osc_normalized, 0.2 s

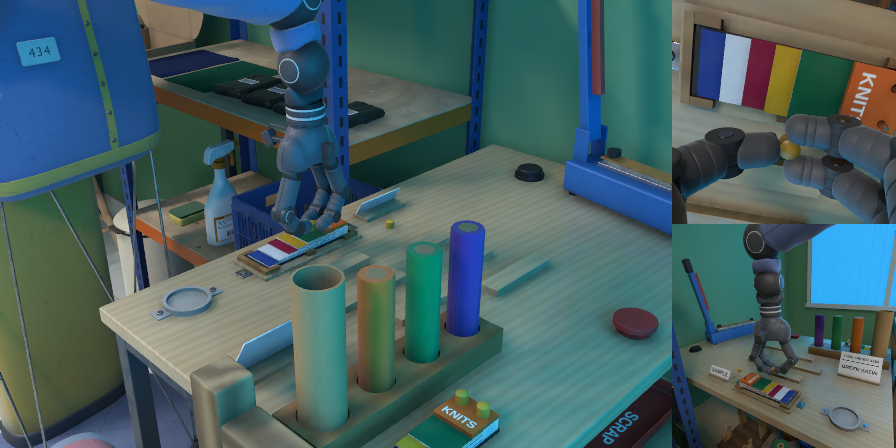R 651 88 54, 1 -1 -100, -4 100 -1, 1, tips 0 -14 158, 15 10 160, -15 10 160. Camera 1415 -709 603, -60 67 -44, 75 66 -2

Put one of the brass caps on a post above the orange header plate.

[-0.134, 0.243, -0.001, 0.007, 0.008, -0.035, 0.99, 0.000, 0.000, 0.000, 0.000, 0.000, 0.000, 0.000, 0.000, 0.000]
